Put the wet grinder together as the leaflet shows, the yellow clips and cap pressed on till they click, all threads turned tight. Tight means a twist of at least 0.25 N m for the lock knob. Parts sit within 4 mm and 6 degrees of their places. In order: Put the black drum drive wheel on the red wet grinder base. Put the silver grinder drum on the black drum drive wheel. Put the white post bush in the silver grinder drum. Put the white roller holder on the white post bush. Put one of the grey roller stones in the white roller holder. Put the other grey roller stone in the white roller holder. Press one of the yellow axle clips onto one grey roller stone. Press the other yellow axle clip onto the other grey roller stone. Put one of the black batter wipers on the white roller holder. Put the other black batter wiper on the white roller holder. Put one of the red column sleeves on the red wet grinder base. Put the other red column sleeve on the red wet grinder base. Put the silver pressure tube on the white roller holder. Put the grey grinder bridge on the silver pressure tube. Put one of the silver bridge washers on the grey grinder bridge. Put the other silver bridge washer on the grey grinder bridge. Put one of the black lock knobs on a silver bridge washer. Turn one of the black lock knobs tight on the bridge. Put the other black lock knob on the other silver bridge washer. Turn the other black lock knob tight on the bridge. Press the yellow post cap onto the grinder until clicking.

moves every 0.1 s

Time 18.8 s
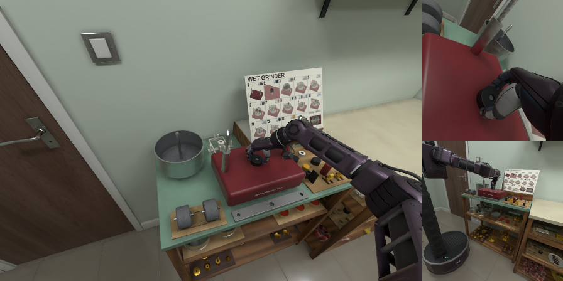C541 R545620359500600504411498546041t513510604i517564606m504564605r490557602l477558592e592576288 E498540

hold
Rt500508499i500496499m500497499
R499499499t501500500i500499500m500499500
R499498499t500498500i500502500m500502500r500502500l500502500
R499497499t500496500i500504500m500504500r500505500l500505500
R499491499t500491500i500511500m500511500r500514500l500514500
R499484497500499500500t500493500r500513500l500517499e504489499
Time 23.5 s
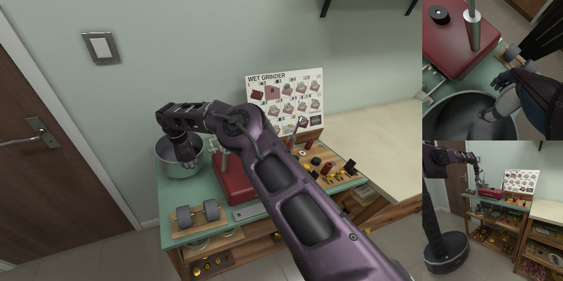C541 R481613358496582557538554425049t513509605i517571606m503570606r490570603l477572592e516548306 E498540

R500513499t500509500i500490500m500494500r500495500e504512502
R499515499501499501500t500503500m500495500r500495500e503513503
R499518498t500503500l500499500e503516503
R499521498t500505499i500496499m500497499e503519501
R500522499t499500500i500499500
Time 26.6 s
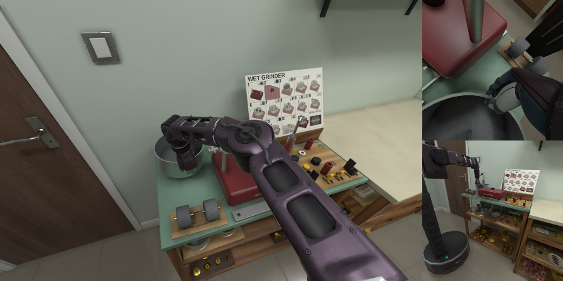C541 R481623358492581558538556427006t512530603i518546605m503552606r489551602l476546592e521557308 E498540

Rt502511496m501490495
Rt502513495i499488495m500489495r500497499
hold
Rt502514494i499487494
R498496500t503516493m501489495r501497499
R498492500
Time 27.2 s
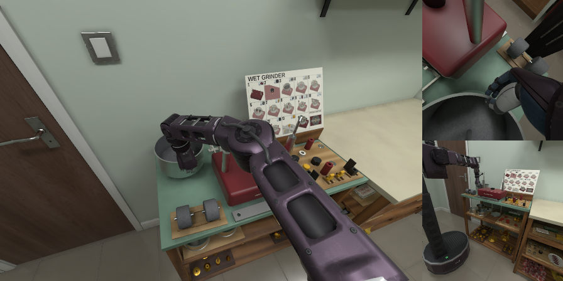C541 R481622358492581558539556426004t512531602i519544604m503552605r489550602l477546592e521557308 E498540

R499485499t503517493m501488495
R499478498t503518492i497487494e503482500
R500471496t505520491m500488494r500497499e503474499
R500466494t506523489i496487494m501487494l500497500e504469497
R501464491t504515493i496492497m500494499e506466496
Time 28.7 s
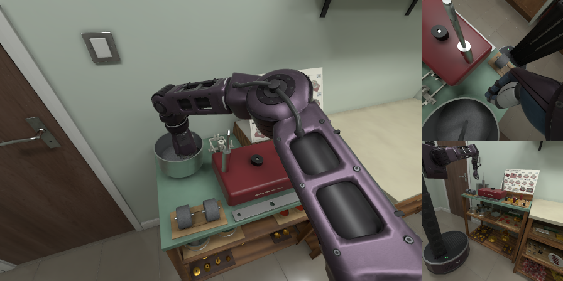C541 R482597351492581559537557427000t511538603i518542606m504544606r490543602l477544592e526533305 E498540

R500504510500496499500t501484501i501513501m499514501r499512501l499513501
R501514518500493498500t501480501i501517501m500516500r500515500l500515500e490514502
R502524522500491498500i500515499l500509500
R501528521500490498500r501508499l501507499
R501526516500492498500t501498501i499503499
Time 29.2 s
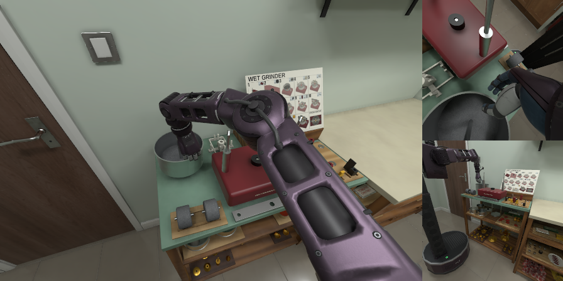C541 R483607360487582556548555432030t512518604i518560606m503560606r490560602l477561592e522542307 E498540

R501520509500495499500
R500514503
R500506500501499500500
hold
hold
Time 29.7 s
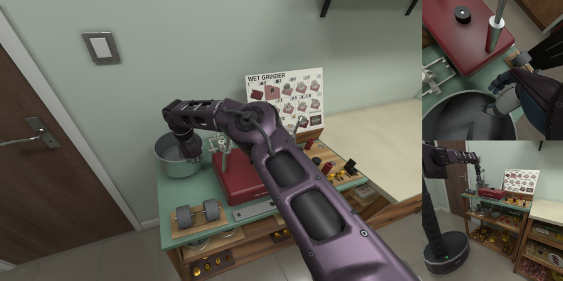C541 R483612362486581556551555434030t513518605i518560606m503561606r490561602l477562592e521547307 E498540

R499500498
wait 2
R499503499
R499509499e500511502
R499518499e502520503
R500525500e501525503
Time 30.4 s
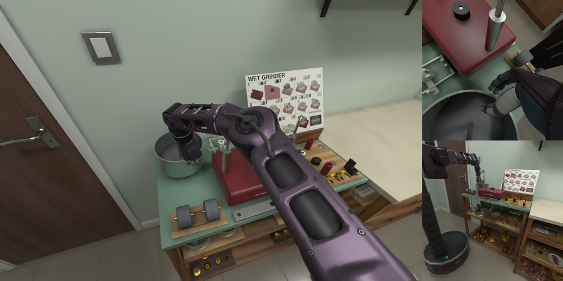C541 R483615362485581556551555434030t513518605i518560606m503561606r490561602l477562592e521551308 E498540

R500528500e500525501
R500527499
R500521498500499500500e500520500
R500514499e499515500
R500508499500500500500e499510500
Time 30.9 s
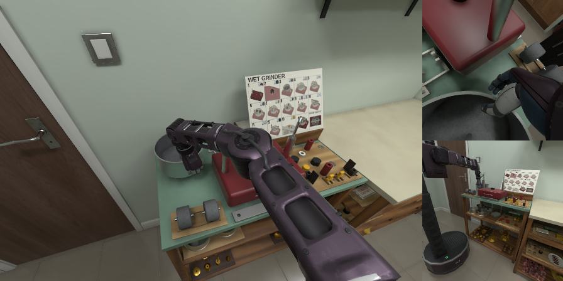C541 R483628362485582556551555434030t513518605i518560606m503561606r490561602l477562592e521562308 E498540

hold
hold
hold
Rt500507500i500494500m500494500r500495500l500495500
R500500499
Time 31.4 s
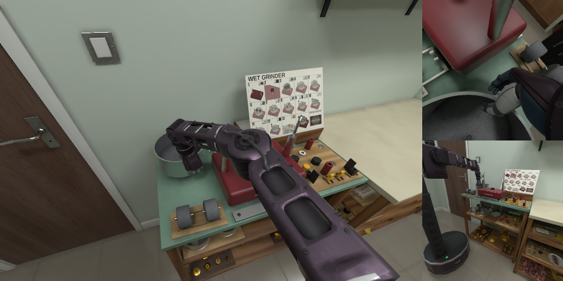C541 R483628362485582556551555434024t513521605i518558606m503558606r490559602l477560592e521563308 E498540

Rt500504500i500494500m500494500r500495500l500495500
Rt500500499i500494500m500494500r500495500l500495500
Ri500494500m500498499r500495500l500495500
Ri500494500m500499499r500495500l500495500
Ri500494500r500501500l500495500
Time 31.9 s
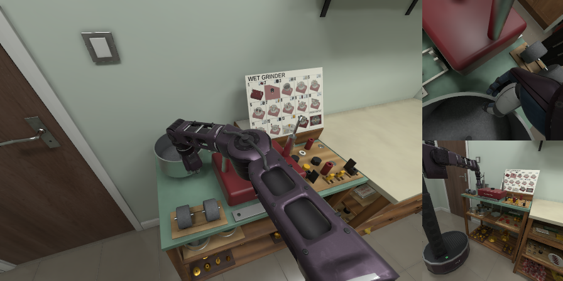C541 R483628362485582556551554433019t512521604i518549606m503554606r490553603l477552592e521563308 E498540

Rt500503500i500497499m500498499r500498499l500494500
Rt502518495i499491496m500494498r500496499
Rt503531488i498484492m500490496r500495498
Rt504533484i498480490m501488495r500494498
R499498499501500502500t504525489i499480490m501486494r501492497
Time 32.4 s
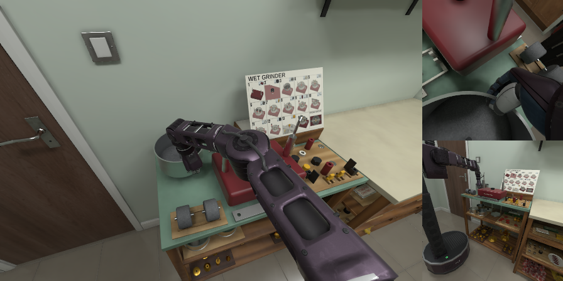C541 R483628361486583554552553433005t513533600i518548605m504554605r489553602l477547592e520563308 E498540

R499495499502499503500t503520491
R499492500503499504500
R500488500504499504500
R500484499
R500481499
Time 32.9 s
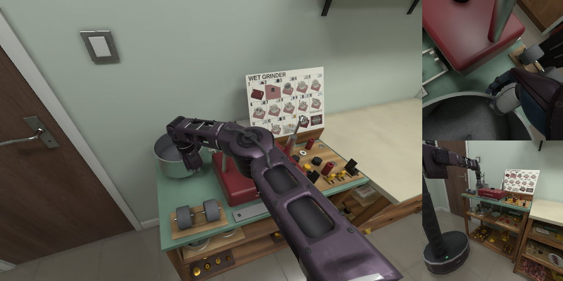C541 R484626360485583553552552432006t511533601i520548605m504556606r490555603l477547592e522561307 E498540

R499483499t505523489i497481491m499487495r500494498
R500482499r500494498l501498499
R501487498
hold
hold
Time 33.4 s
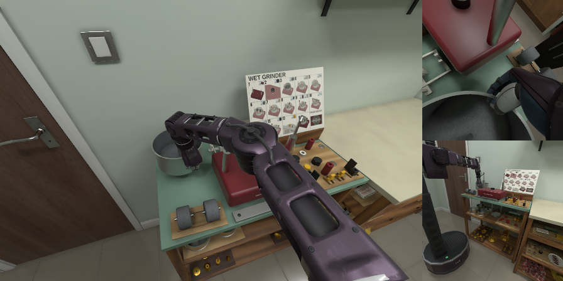C541 R483622361484583554552553433007t511535600i517551606m503558607r489556603l477547591e523559308 E498540

hold
hold
hold
hold
R502493498
hold
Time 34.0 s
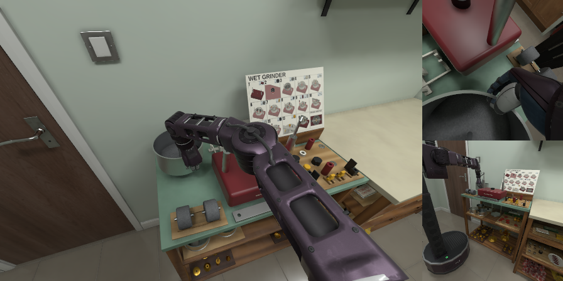C541 R483622361484583554552553433008t511535600i517552606m502559607r489557603l477547591e523559308 E498540

hold
hold
R502490497
R502485497e510484502
R502478497505501504500
R501472496
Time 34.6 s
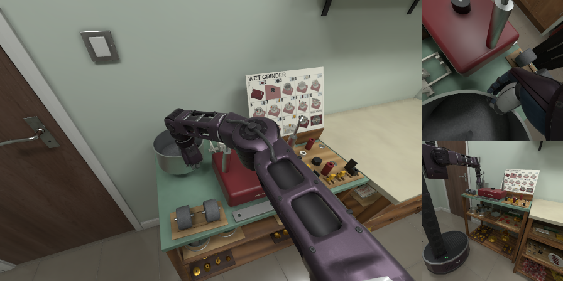C541 R484618360485583554552553433009t511535600i516553606m502560607r489558603l477547591e523555308 E498540

R500466495505501505500i500476489r501493498l500499500
R502461492
R504455486504502502500
R505452480503503502500e509451493
R507452471503505502500e512447489
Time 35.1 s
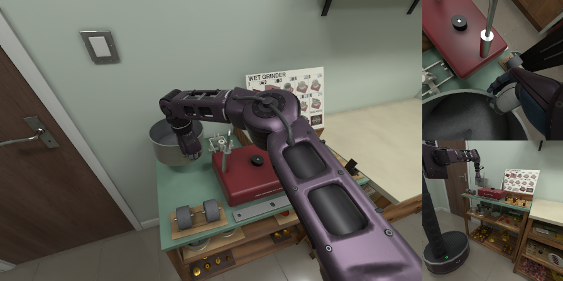C541 R484601356485582555550554432008t512536600i518553606m503560607r489558603l477547592e527539306 E498540

R508456464504506503500e517448486
R508462458505506505500e522452485
R507469455505507505500e519454481
R508475450505509505500e517458479
R508480448505510504500e516463478
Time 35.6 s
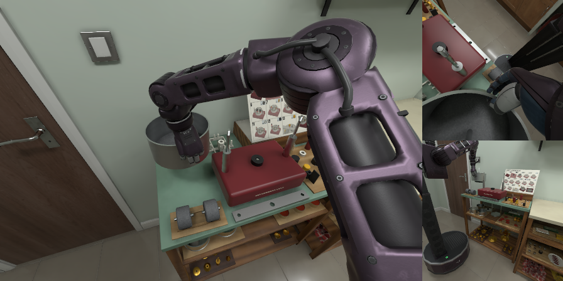C541 R488586336492582556542554427009t512535600i518553606m503560607r489558603l476547592e534516298 E498540

R508484446504511505500e515469479
R509486446504512505500e515473480
R510487447505513505500
R513487447505514504500
R517488449505515504500e517478476
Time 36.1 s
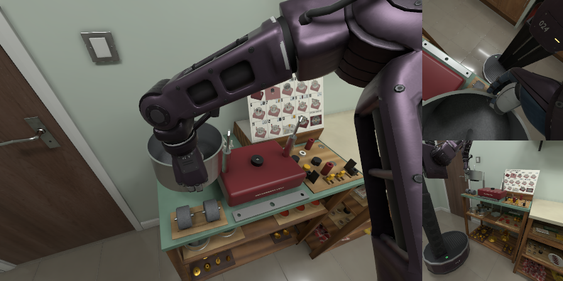C541 R494581310503582557526554420009t512535600i518553606m503560607r489558603l476548592e541504289 E498540

R522490452505516503500e519478474
R529492457505516503500e525480473
R536493464505515503500e531484473
R544495475505514503500e540491476
R548497487505513503500e550504484
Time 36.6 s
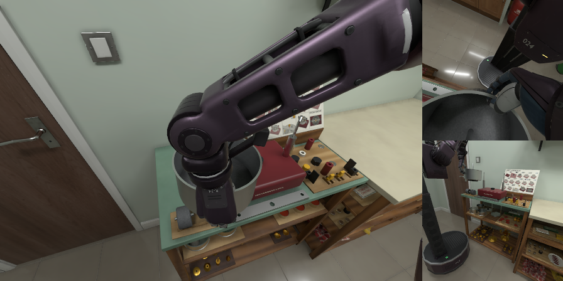C541 R511579291518582554505554416009t511535600i518553606m502561608r489559603l476548592e555498279 E498540

R549499500505511502500e553512487
R549501509505509502500e551515485
R548501515506506501500e548516482
R546501518506503501500e544518482
R543502524e538521484
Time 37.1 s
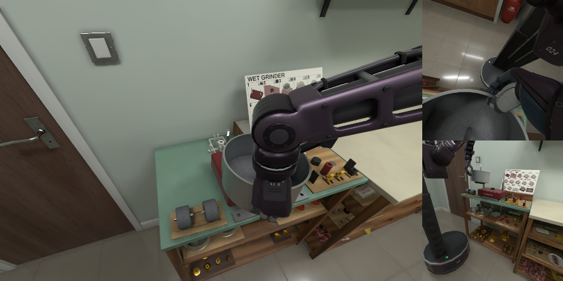C541 R536582296524583551493553416010t512535600i518554606m503561608r489558603l476547592e580507274 E498540

R539502529507498501500e529518485
R534502536507494500500e520516490
R528502540507490500500e513514498
R522504543505486500500t505525486i499480491r500496499e506515506
R519513552502483499500t504514492i499482493m501490497l500499500e500515514
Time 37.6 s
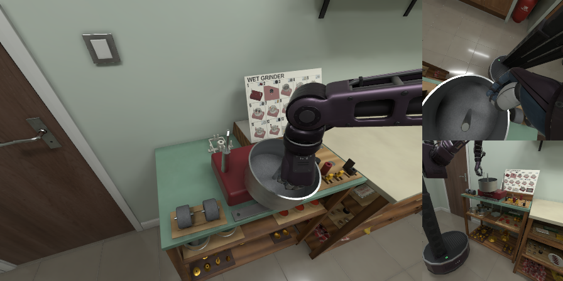C540 R553584316517581556503557418000t512543598i517544603m503546603r490551601l477546591e591515273 E498540

R514514551501481499500t505515491i499482492m501493498
R509510538501484499500t501491506i501499501m500499502r500498501l500498500
R504505518501490500500t501493506i501499501m500499502
Rt501495505m500498502r500498501
Rt501500501i500497499m500499500r500495501
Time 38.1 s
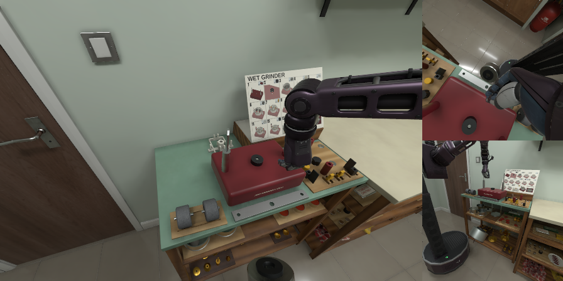C541 R557587330505581559521557420000t512535604i518544606m503544605r490548602l477544591e590519278 E498540

R499499499t502515494i499489496m500495498r500494500
Rt504524488i498485494m501493496
Rt502514494i498490496m500496498
Rt502502499i498496498m500499499
Rt502500501i499499500m500498500
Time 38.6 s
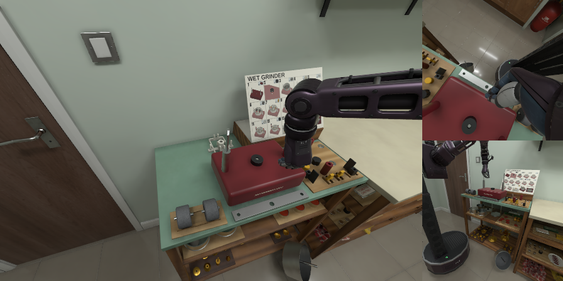C541 R557587330505580559521557421000t510538603i517540605m503543605r490542602l477544591e590519277 E498540

Rt502501500i501500500m500498500
hold
Rt501501499i501500500
hold
hold
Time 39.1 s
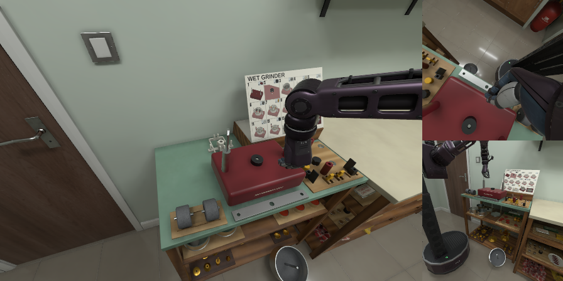C541 R557587330505580559521557421000t511536604i519541605m503542606r490542602l477544591e590519277 E498540

Rt501502499
hold
hold
Rt501503499
hold
Rm501498499
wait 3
R499498499499503501500t501502499i501500500m500499499
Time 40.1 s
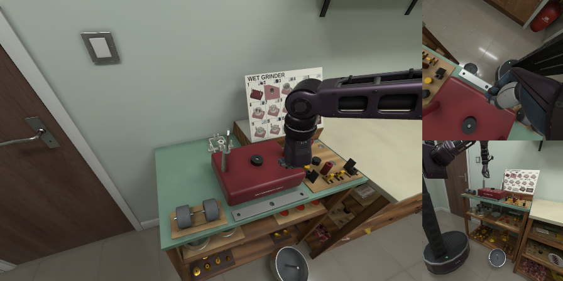C541 R557587330505581559520557420000t511536603i519541605m504542605r490542602l477544591e590519277 E498540

R498497499499507502500t500496500i501506501m500504500r499505501l499505501
R497495500499513503500t500486501i501514502m500513501r500510501l499511501
R496493500499519504500t500481500i501519501m500516500r500518500l500514501
R494492499499524506500t500484501i500517501l501514500
R492493499498528507500i499511499m500508499e496496501
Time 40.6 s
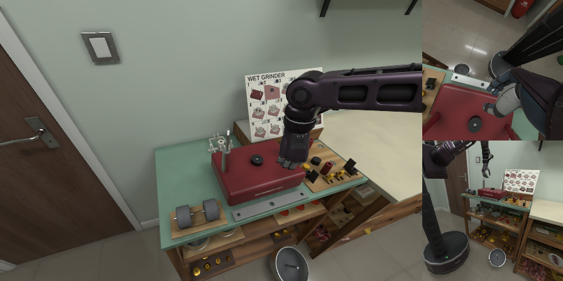C541 R556584330516583554491556418027t511518604i520559607m504558605r490559602l477560592e589519278 E498540

R490494499498530508500t501497500i499505498m500504500e495495501
R490495499498530508500t501500500l500501499
R490496499498530508500i499500499
R491497499498530508500i499499500
R491497499498531508500t501501500
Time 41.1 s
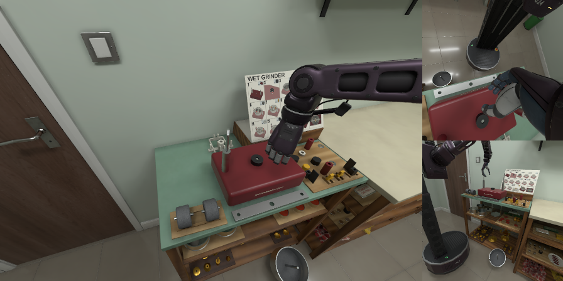C541 R552583329529588538443548434031t512517604i518561605m504561605r490561602l477562591e588518279 E498540

R492497499498531508500
R492497499498531508500e510510498
R492497499498531508500e513514498
R492498499498530508500e514516497
R492499500498530508500e512513495
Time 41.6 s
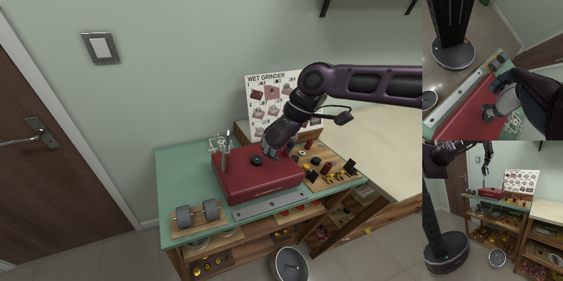C541 R548582329532593518411536473030t513518604i518560606m504561605r490561602l477562591e592523278 E498540

R492499499498530508500e512513495
R493498499498531508500e513514494
R493498499498531508500e513514493
R493499499498531508500e512514493
R493498499498530508500e512514492
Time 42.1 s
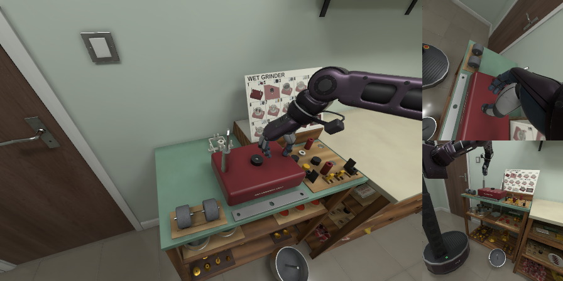C541 R545581328525597500405524518030t513518604i518560606m504561605r490561602l477562591e598529275 E498540

R493499499498531508500e512514492
R493499499498531508500e510507490
R493499498498531508500
R492499498498531508500e508506491
R492500498498531508500
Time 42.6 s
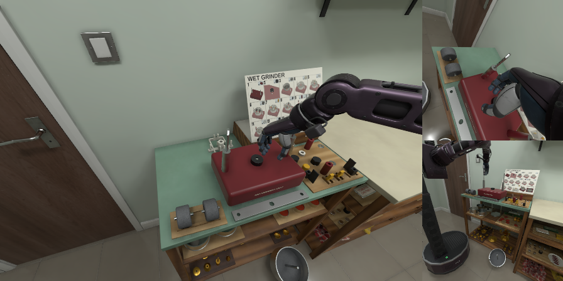C541 R541581328505599487429513569030t513518604i518560606m504561605r490561602l477562591e602533271 E498540

R493502498498531508500
R492502498498530508500
R493503498498528508500e504505496
R494504498499526507500e504506497
R496505498499521506500
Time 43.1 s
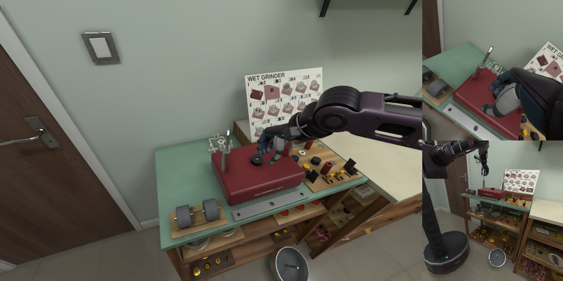C541 R538583327486598487468508595030t513518604i518560606m504561605r490561602l477562591e604535269 E498540

R497505499499517505500
R498504499499512503500
R498503499499508502500
hold
R499501500500502500500
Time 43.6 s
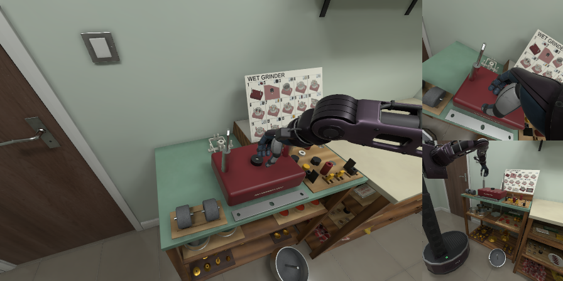C541 R537584327479597488483509598030t513518604i518560606m504561605r490561602l477562591e605535268 E498540

hold
hold
R499499499
B500498500
B498494500
B497487500
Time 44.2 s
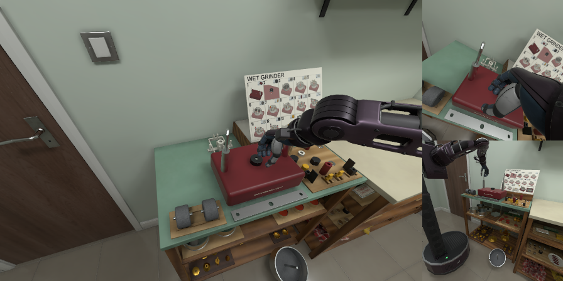C541 R537585327479597488484509598030t513518604i518560606m504561605r490561602l477562591e605535268 E498540

B495480500
B493472500
B491466500
B490460500
B489455500
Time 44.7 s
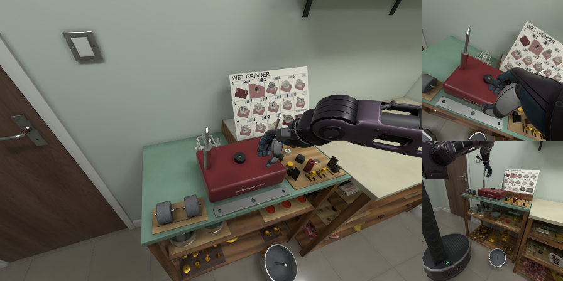C541 R538584327479597488484508598030t513518604i518560606m504561605r490561602l477562591e603535269 E498540

B488450500
B487447500
B486444500
B485440501
B485439501
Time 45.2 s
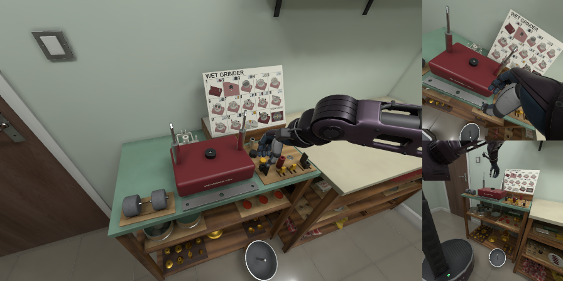C541 R537584327479597488484508598030t513518604i518560606m504561605r490561602l477562591e602535269 E498540

B484438500
B484438500
B485439500
B485440500
B486443500
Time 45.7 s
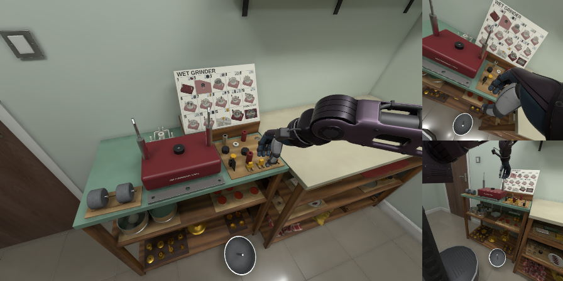C541 R537584327479597488484508598030t513518604i518560606m504561605r490561602l477562591e601535269 E498540

B487446500
B488450500
B489455500
B490460501
B491465500
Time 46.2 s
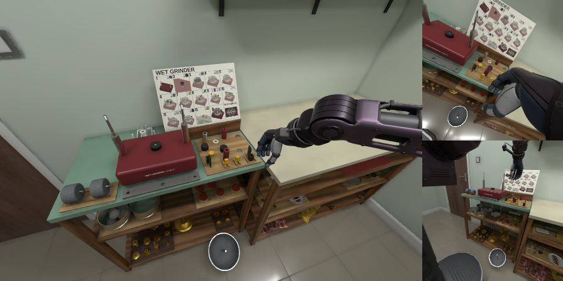C541 R537584327479597488484508598030t513518604i518560606m504561605r490561602l477562591e602535269 E498540

B493472500
B494479500
B496486500
B498492500
hold
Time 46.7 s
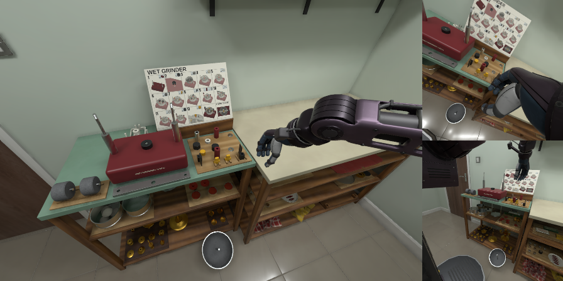C541 R537584327479597488484508598030t513518604i518560606m504561605r490561602l477562591e604535269 E498540

hold
hold
hold
hold
hold
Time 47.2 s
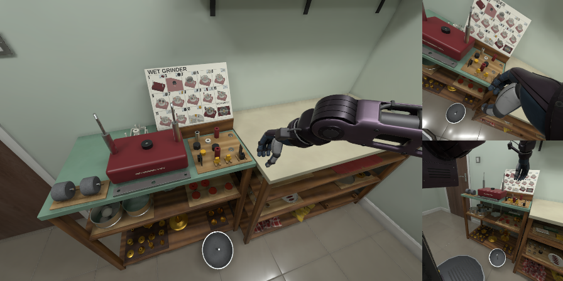C541 R537584327479597488484508598030t513518604i518560606m504561605r490561602l477562591e604535268 E498540

R499502500
R498505499e500506499
R498508499e501510499
R499511499e501513499
R499514500e501516499
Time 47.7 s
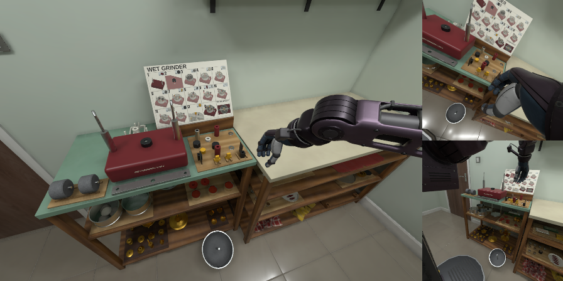C541 R537585327479597488484508598030t513518604i518560606m504561605r490561602l477562591e605535269 E498540

R499519500e500520499
R499521500e500523499
R499524499e501525499
R499528499e501527500
R499530500e501527501
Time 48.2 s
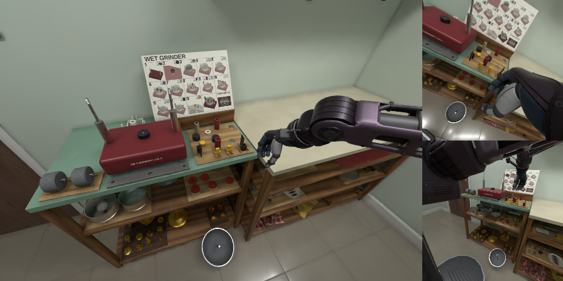C541 R537585327479597488484508598030t513518604i518560606m504561605r490561602l477562591e605534269 E498540

R499526500e501524500
R499523499e501523499
R499521499e501523499
R499521499e501522499
R499520500e500521499
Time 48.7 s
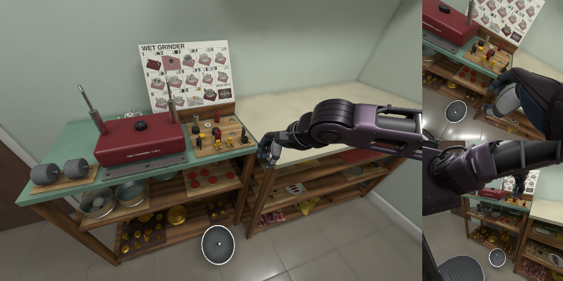C541 R537586327479597488484508598030t513518604i518560606m504561605r490561602l477562591e605535269 E498540

R499522500e500523499
R499522500e500524500
R499522499e501523500
R499519499e501520499
R499519499e500520499
